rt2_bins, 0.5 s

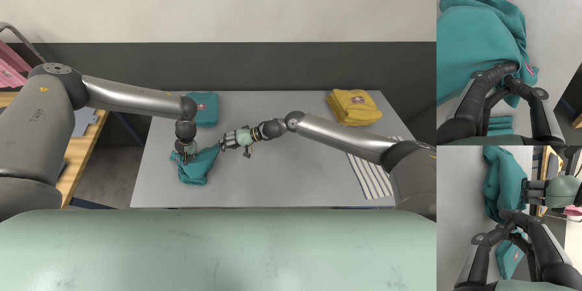R 477 -23 924, 1 81 -58, 0 58 81, 0, tips 0 2 141, 23 -7 141, 0 16 149, -23 -7 141. L 450 153 870, 0 18 -98, 0 98 18, 0, tips 0 0 140, 23 2 143, 0 -16 149, -23 4 141. Base. Head 0 60. Camera 122 -1 1548, 49 0 -87, 0 -100 0

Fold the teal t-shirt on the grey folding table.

0 128 127 129 128 128 128 255 128 128 128 128 128 128 128 128 128 128 128 128 128 128 130 124 128 129 255 128 128 128 128 128 128 128 128 128 128 128 128 128 128 128 128 128
